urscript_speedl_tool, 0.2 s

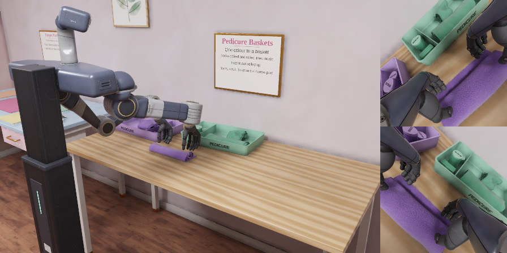R -35 697 1701, -25 94 -25, 43 34 83, 43, tips 15 18 124, 21 76 125, 4 76 125, -13 76 122, -28 78 109. L -163 696 1801, -19 94 -30, -71 -34 -62, 43, tips 15 -18 125, 21 -76 126, 4 -76 125, -12 -77 122, -27 -79 109. Base. Camera 751, -1 32 95, 100 2 0

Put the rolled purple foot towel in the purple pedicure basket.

speedl(in_tool([0.006, -0.014, -0.042, -0.28, -0.06, -0.01]), a=5) # right
rq_move(138) # right
set_thumb([0.000, 0.000, 0.000]) # right
set_index([0.000, 0.000, 0.000]) # right
set_middle([0.000, 0.000, 0.000]) # right
set_ring([0.000, 0.000, 0.000]) # right
set_little([0.000, 0.000, 0.000]) # right
speedl(in_tool([0.003, 0.013, -0.041, 0.31, -0.06, 0.01]), a=5) # left
rq_move(138) # left
set_thumb([0.000, 0.000, 0.000]) # left
set_index([0.000, 0.000, 0.000]) # left
set_middle([0.000, 0.000, 0.000]) # left
set_ring([0.000, 0.000, 0.000]) # left
set_little([0.000, 0.000, 0.000]) # left
set_base([0.000, 0.000, 0.00])
